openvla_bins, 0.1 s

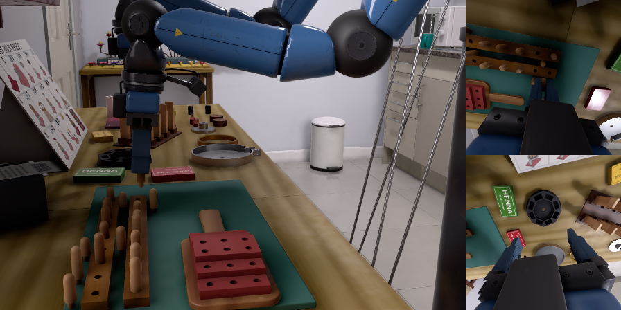R -220 -142 1110, 0 97 26, -18 -25 95, 94. L -151 15 829, -8 97 25, -16 -26 95, 11. Base. Camera 316, 0 -97 -26

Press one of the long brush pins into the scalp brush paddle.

128 128 128 128 128 128 255 136 127 114 128 128 128 1 128 128 128
